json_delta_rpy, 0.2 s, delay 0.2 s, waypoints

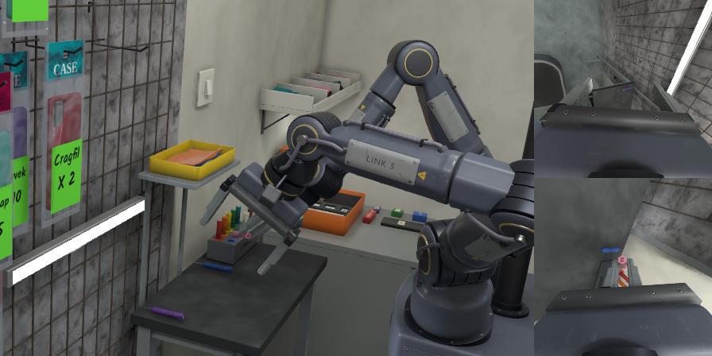R 548 -21 125, 71 4 -71, 61 48 63, 15. L 372 432 290, 50 -2 -87, 86 7 50, 110. Base. Camera -66 1416 713, 36 -89 -28, -91 -40 10

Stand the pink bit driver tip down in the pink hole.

{"right": {"position": {"x": -2.2, "y": -27.1, "z": 13.0}, "rotation": {"roll": 11.7, "pitch": 1.7, "yaw": -11.2}, "grip": 0.12}, "left": {"position": {"x": 0.1, "y": -0.3, "z": -0.2}, "rotation": {"roll": 0.1, "pitch": 0.0, "yaw": 0.0}}, "base": {"forward": 0.1, "left": 0.5, "turn_left": 0.0}}
